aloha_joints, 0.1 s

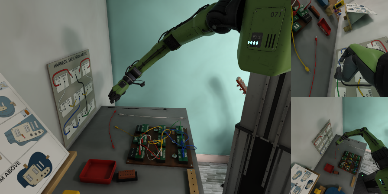R joints -38 70 57 36 27, 312 -662 974, 38 -38 -84, 81 57 11, 10, tips 17 29 106, 18 65 108, 7 44 74, -10 40 66. Torso joints 885. Base. Camera 689 270 1412, -50 -78 -38, -84 55 -2
[-0.661, 1.222, 0.991, 0.620, 0.468, 0.10, 0.017, 0.029, 0.106, 0.018, 0.065, 0.108, 0.007, 0.044, 0.074, -0.010, 0.040, 0.066, 0.885, 0.000, 0.000, 0.000]

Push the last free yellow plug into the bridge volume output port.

[-0.664, 1.223, 0.991, 0.623, 0.471, 0.11, 0.017, 0.029, 0.107, 0.018, 0.065, 0.108, 0.007, 0.044, 0.073, -0.010, 0.041, 0.066, 0.877, 0.000, 0.000, 0.000]
